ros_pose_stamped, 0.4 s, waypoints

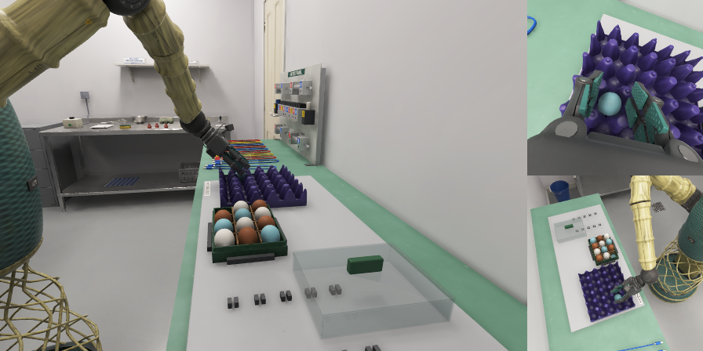R 799 60 91, 68 -14 -71, -21 -98 0, 50. Base. Camera 521 -870 355, 35 89 -30, 93 -36 0
pose: {position: {x: 0.7991, y: 0.0605, z: 0.0912}, orientation: {x: 0.921, y: -0.099, z: 0.376, w: 0.038}}
gripper: {position: 0.0504}
base: {forward: 0.0000, left: 0.0000, turn_left: 0.000}

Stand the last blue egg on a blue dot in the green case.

pose: {position: {x: 0.7990, y: 0.0605, z: 0.0842}, orientation: {x: 0.920, y: -0.101, z: 0.376, w: 0.035}}
